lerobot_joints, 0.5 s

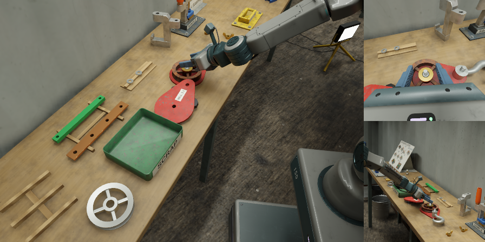R joints 93 55 61 115 31 -30 107, 523 -436 77, 70 -45 -55, -54 -84 0, 54. Torso joints 465. Camera 465 313 639, 7 -63 -77, -99 -12 1
{"j1.pos": 93.1, "j2.pos": 54.9, "j3.pos": 61.2, "j4.pos": 115.3, "j5.pos": 30.7, "j6.pos": -29.9, "j7.pos": 107.0, "grip.pos": 49, "t1.pos": 464.6}

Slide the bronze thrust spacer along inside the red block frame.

{"j1.pos": 91.7, "j2.pos": 59.3, "j3.pos": 59.6, "j4.pos": 114.3, "j5.pos": 27.4, "j6.pos": -32.4, "j7.pos": 106.8, "grip.pos": 49, "t1.pos": 464.6}
